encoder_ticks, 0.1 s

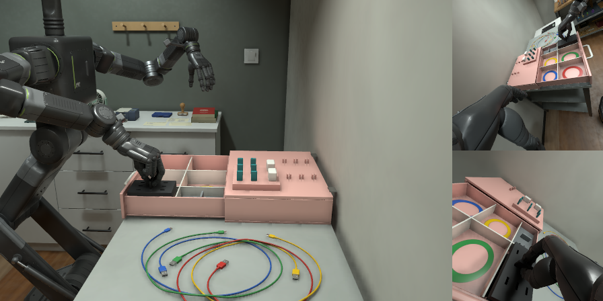R joints 97 86 -125 130 -155 44 -102, 385 -340 900, 12 6 -99, 99 -5 12, 1, tips 15 37 123, 24 53 125, 7 54 125, -10 43 56, -22 42 51. L joints 60 49 -32 107 84 -90 -10, 457 213 1086, 0 0 -100, -57 82 0, 96, tips 15 12 123, 21 -106 124, 4 -106 125, -13 -107 122, -28 -104 102. Torso joints 328. Base. Camera 641 -1363 1324, -4 95 -31, 100 4 0
3154,3031,623,3522,280,2547,892,1,15,37,123,24,53,125,7,54,125,-10,43,56,-22,42,51,2727,2605,1680,3261,3008,1030,1935,96,15,12,123,21,-106,124,4,-106,125,-13,-107,122,-28,-104,102,328,0,0,2048

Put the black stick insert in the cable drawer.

3142,3018,619,3521,252,2557,914,0,17,53,117,22,44,121,6,46,121,-11,43,55,-21,41,51,2727,2605,1680,3261,3008,1030,1936,96,15,12,123,21,-106,124,4,-106,125,-13,-107,122,-28,-104,102,328,0,0,2048
